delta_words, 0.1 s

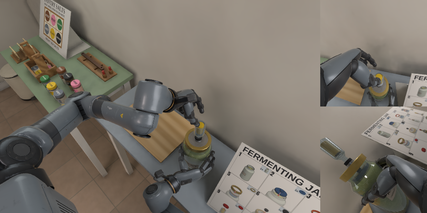R 94 721 360, 26 8 96, 96 -1 -27, 96, tips 17 -13 122, 29 107 123, 6 106 124, -18 105 121. L 87 525 387, 47 86 -20, -24 -10 -97, 22, tips 17 -20 124, 26 -73 125, 6 -44 75, -13 -40 66. Base. Camera 1630, -5 77 63, 100 6 0

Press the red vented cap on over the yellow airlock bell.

R right 1 tipaway 0 close 8t499531503i505482504m503482501r493489502 L left 26 down 16 away 31 tipaway 1 tipleft 3 close 1t500499500i500501500m500500499r500500500 B500500500
